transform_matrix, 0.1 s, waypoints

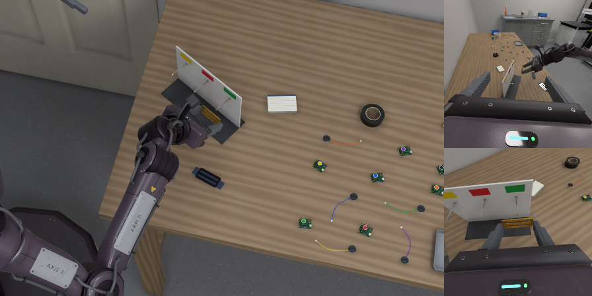R 617 -38 112, 70 30 -65, 39 -92 0, 59. L 475 251 339, 55 -78 -30, -82 -57 -2, 110. Camera 272 -839 1675, 20 41 -89, 91 -41 1
right matrix: 0.601 0.387 0.699 0.617 0.250 -0.922 0.296 -0.038 0.759 -0.003 -0.651 0.112; gripper: 0.059
left matrix: 0.155 -0.823 0.547 0.475 -0.262 -0.568 -0.780 0.251 0.952 -0.022 -0.304 0.339; gripper: 0.110

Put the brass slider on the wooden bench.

right matrix: 0.602 0.387 0.699 0.615 0.251 -0.922 0.294 -0.039 0.758 -0.002 -0.652 0.111; gripper: 0.049
left matrix: 0.154 -0.823 0.547 0.476 -0.263 -0.568 -0.780 0.251 0.952 -0.024 -0.304 0.338
